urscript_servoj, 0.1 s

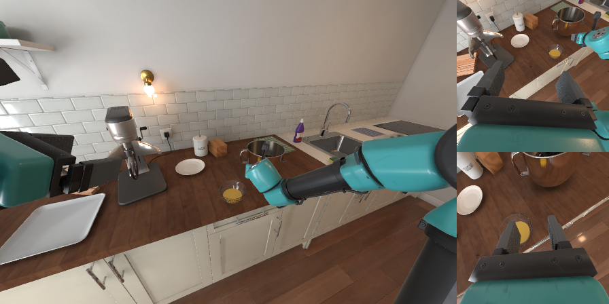R joints -6 8 137 -127 37 -49, 564 -246 225, 81 -23 -55, -30 -95 -5, 52. L joints -53 -29 132 -59 40 -143, 323 170 487, 84 -36 -40, -48 -84 -25, 94. Camera 59 -19 618, 86 -18 -48, -21 -98 0
servoj([-0.1065, 0.1382, 2.3849, -2.2172, 0.6538, -0.8528]) # right
rq_move(115) # right
servoj([-0.9291, -0.5081, 2.3048, -1.0276, 0.7020, -2.5007]) # left
rq_move(0) # left

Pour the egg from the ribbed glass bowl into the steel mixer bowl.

servoj([-0.0624, 0.2264, 2.4059, -2.3678, 0.6658, -0.5551]) # right
servoj([-0.9278, -0.5080, 2.3045, -1.0261, 0.7007, -2.5024]) # left
